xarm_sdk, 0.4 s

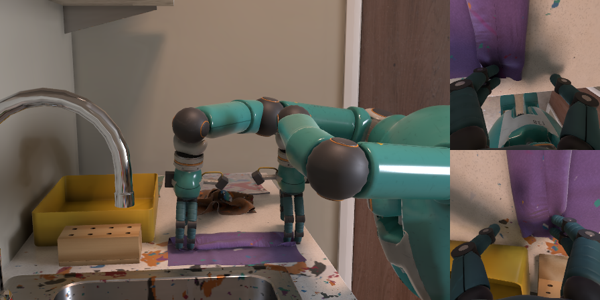R 602 31 27, 6 -18 -98, 3 98 -17, 85, tips 0 -51 146, 12 50 147, -12 50 147. L 376 22 27, 0 -17 -98, -4 -98 17, 85, tips 0 51 146, 12 -50 147, -12 -50 147. Base. Camera 637 1159 412, -11 -98 -18, -99 11 -1
right.set_servo_cartesian([602.1, 31.0, 27.4, -170.0, 3.9, 179.0])
right.set_gripper_position(570)
right.move_thumb(0.0, -51.5, 145.8)
right.move_index(11.5, 50.3, 146.6)
right.move_middle(-11.5, 50.1, 146.9)
left.set_servo_cartesian([376.3, 21.7, 26.7, 169.9, -0.1, -2.2])
left.set_gripper_position(570)
left.move_thumb(0.0, 51.3, 145.8)
left.move_index(11.5, -50.4, 146.6)
left.move_middle(-11.5, -50.2, 146.8)
base.move(0.0, 0.0, 0.0)

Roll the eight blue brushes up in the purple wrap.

right.set_servo_cartesian([601.8, 33.6, 27.4, -169.9, 4.0, 179.0])
right.set_gripper_position(578)
right.move_thumb(0.0, -51.7, 145.8)
right.move_index(11.5, 51.4, 146.6)
right.move_middle(-11.5, 50.5, 146.9)
left.set_servo_cartesian([376.6, 24.3, 26.7, 169.8, 0.0, -2.2])
left.set_gripper_position(577)
left.move_thumb(0.0, 51.6, 145.8)
left.move_index(11.5, -52.8, 146.6)
left.move_middle(-11.5, -50.5, 146.8)
base.move(-0.1, 0.2, 0.0)
